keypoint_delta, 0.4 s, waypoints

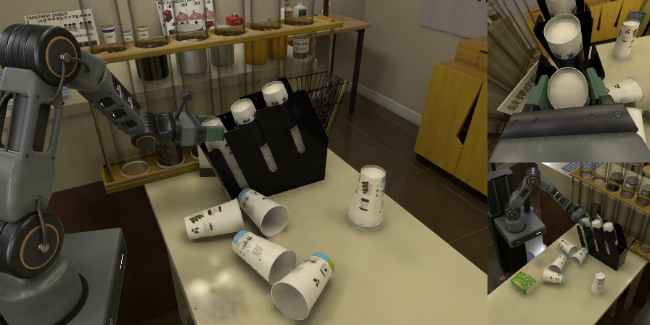R -94 477 924, 90 21 39, 40 1 -92, 57. Base. Camera 1567, -2 54 84, 100 3 0

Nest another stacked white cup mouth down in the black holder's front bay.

R507519502494499512504500490 B500500500
